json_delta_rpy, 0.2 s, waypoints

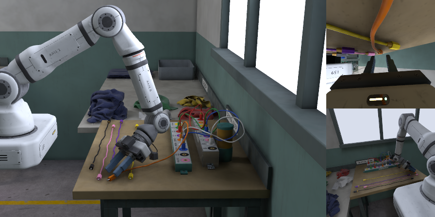R 414 -140 892, -63 -56 -53, 67 -74 -1, 32. Camera 532 -1305 1420, 3 96 -27, 100 -3 0

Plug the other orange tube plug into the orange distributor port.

{"arm": {"position": {"x": -0.5, "y": -0.1, "z": -11.6}, "rotation": {"roll": 0.1, "pitch": -0.1, "yaw": 0.0}}}
